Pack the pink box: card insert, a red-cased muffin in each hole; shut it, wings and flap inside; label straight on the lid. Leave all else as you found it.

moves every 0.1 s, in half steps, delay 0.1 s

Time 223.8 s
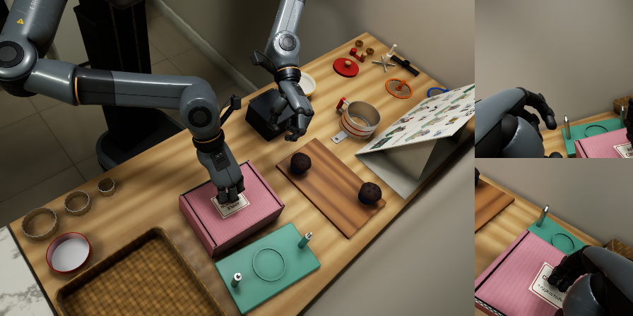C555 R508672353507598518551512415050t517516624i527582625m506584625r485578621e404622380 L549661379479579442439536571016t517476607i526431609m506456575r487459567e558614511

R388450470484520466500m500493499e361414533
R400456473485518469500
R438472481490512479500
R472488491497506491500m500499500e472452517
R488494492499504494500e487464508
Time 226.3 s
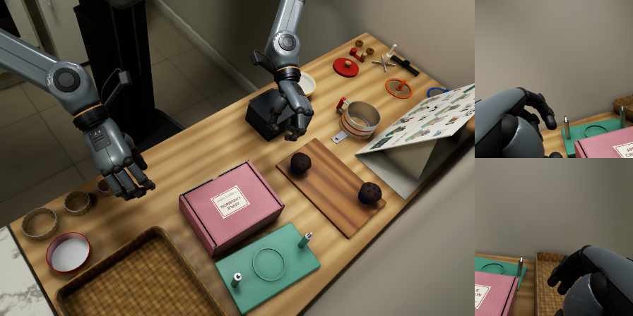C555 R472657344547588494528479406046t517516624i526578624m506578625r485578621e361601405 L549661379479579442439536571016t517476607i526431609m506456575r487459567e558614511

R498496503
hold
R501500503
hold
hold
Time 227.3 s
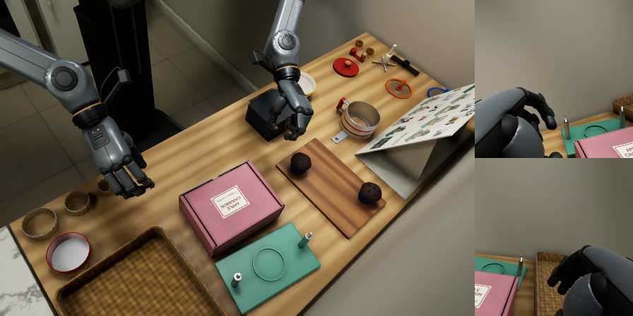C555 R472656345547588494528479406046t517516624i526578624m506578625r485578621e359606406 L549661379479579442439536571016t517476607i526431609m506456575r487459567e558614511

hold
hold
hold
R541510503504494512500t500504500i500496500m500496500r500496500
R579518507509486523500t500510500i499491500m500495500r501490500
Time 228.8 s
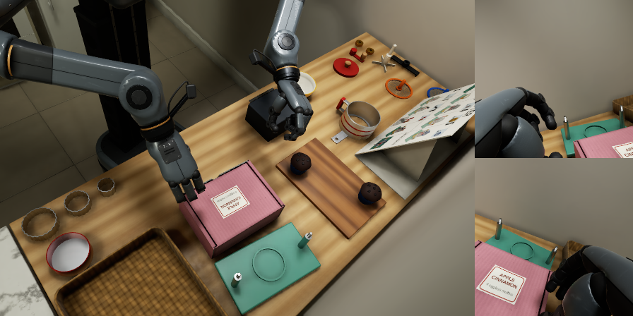C555 R501665347511599512547505412026t517526623i525568624m506569624r486568621e394617382 L548660379479579442439536571016t517476607i526431609m506456575r487459567e558614510

R612528511510482535500
R595532512507486526500
R572542511503490517500 L499498502
R545548508
R528548504500500500500 L494498498
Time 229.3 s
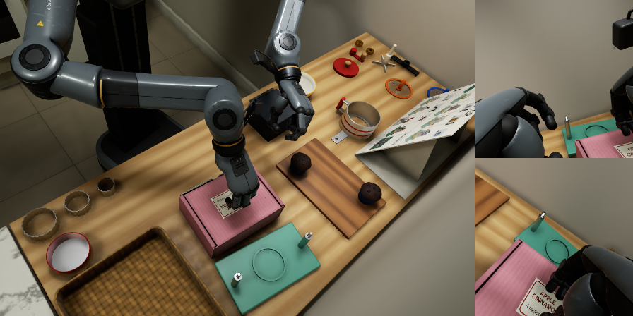C555 R523675350488598518554522419026t517526623i525568624m506568625r486568621e426625380 L549661379479579442439536571016t517476607i526431609m506456575r487459567e558614511

R513546502
R504540501
R502526501 L502500501
hold
R496494502i500502501
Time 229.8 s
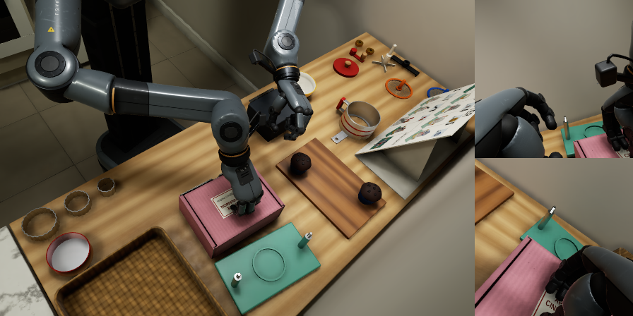C555 R525682350489598518553521418025t517526623i525566624m506567624r486568621e428629381 L548660379479579442439536571016t517476607i526431609m506456575r487459567e558614511

R494478506i500502501
R487476516
R481488528
R485514523
R495530508
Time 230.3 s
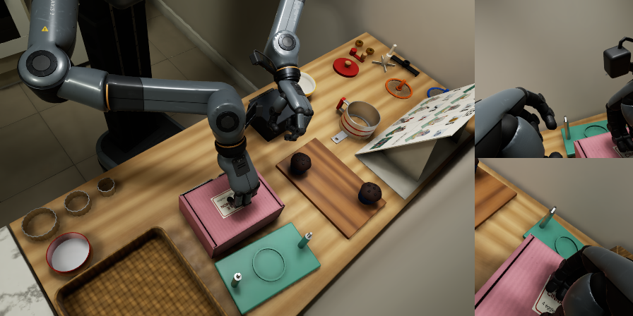C555 R522680354489598518553521418026t517525623i525568625m506568625r486568621e424628381 L549661379479579442439536571016t517476607i526431609m506456575r487459567e558614511

R501528498
R501514498
R499494502
R496476507
R489474517
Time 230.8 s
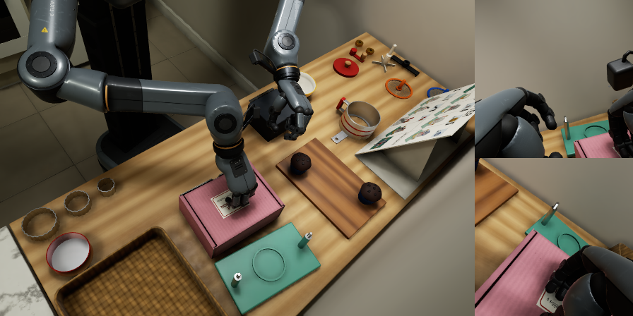C555 R522679355489598518553521418026t517525623i525568625m506568625r486568621e423629381 L549661379479579442439536571016t517476607i526431609m506456575r487459567e558614511

R481490528
R486516522e486500500
R496530507
R500528500
R500516500
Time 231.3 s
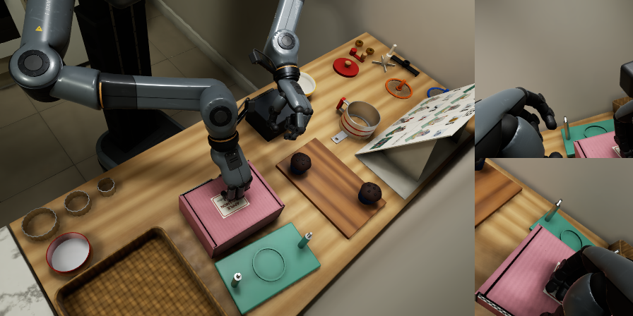C555 R519682358489598518554521418025t517525623i525566624m506567624r486568621e420629381 L549661379479579442439536571016t517476607i526431609m506456575r487459567e558614511

R499514502
hold
Ri500503501
hold
R498508503t500497500i501507501m500505501r500503500
R494480501502500501500t500491500i501514501m500512501r499509500
R483450496499502497500t500491500i502517501m500514500r499509500
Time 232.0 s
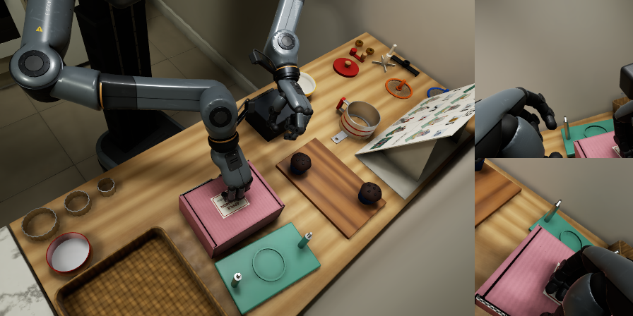C555 R519682359489598518553521418028t517524624i525568624m506569625r485570621e420629381 L549661379479579442439536571016t517476607i526431609m506456575r487459567e558614511

R444436483495510482500i501509500m500508500
R405444474489516469500i500501500m500501500
R387452471488518463500i500496500m500498500
R389456473488518463500e354416536
R416466478490514472500e397408533
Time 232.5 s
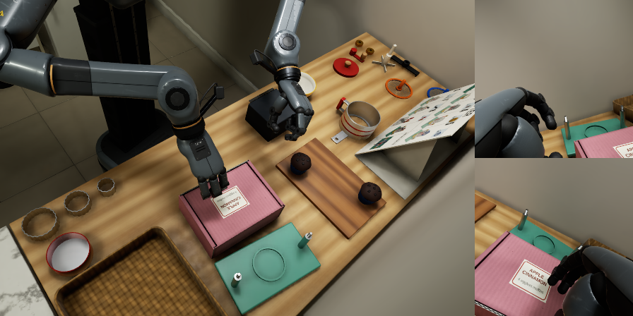C555 R497667352517598509545500410046t517516623i526578625m506578625r485578621e388615385 L548660379479579442440536571016t517476607i526431609m506456575r487459567e558614511

R450478489494508484500m500499500e441420524
R469486492496506488500 L506502502
R471488490498504489500
R464488489497506491500
R462488492495506490500
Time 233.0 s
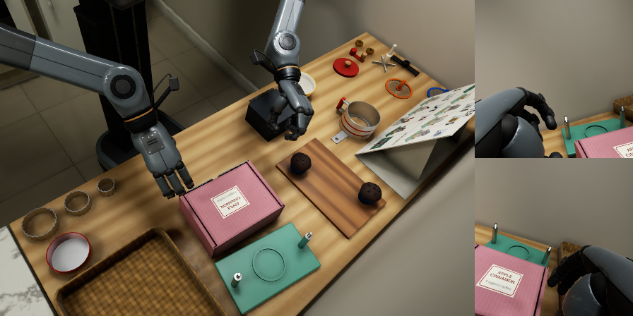C555 R487662349530595503539491408045t517516623i526578625m506577625r485578621e377597391 L549661379479579442439536571016t517476607i526431609m506456575r487459567e558614511

R466490494496504488500e477464523 L497500501
R458488494497506486500e450528536
R436480484494510480500e418584563 Le500500500
R423476478491514477500e419592576
R448484485
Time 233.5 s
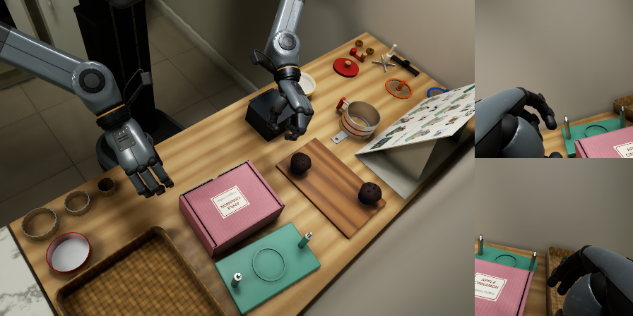C555 R476658346543590497531482407045t517516623i526578625m506577625r485578621e362605404 L549661379479579442439536571016t517476607i526431609m506456575r487459567e558614511

R482496495498504496500
hold
R504502501500500500500
hold
hold
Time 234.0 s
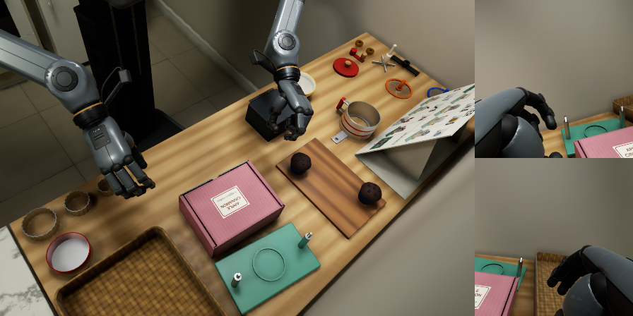C555 R472656345547588494528479406045t517516623i526578625m506577625r485578621e360607406 L549661379479579442439536571016t517476607i526431609m506456575r487459567e558614511

hold
hold
hold
hold
hold
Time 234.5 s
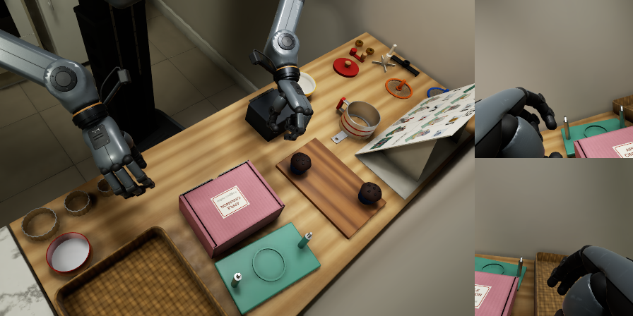C555 R472656345547588494528479406045t517516623i526578625m506577625r485578621e360607406 L549661379479579442439536571016t517476607i526431609m506456575r487459567e558614511

hold
hold
R500500500
hold
hold
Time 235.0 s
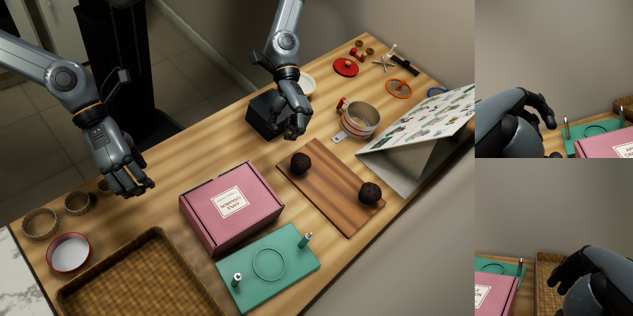C555 R472656345547588494528479406045t517516623i526578625m506577625r485578621e360607406 L549661379479579442439536571016t517476607i526431609m506456575r487459567e558614511

hold
hold
hold
hold
hold
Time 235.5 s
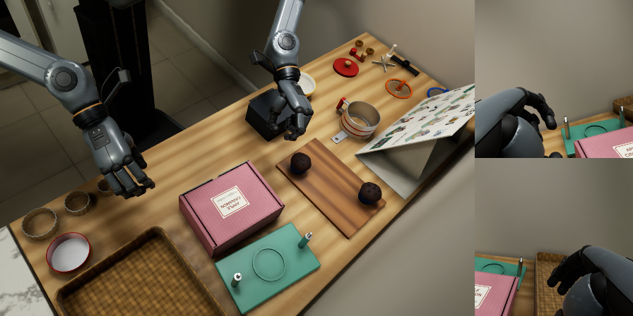C555 R472656345547588494528479406045t517516623i526578625m506577625r485578621e360607406 L549661379479579442439536571016t517476607i526431609m506456575r487459567e558614511

done
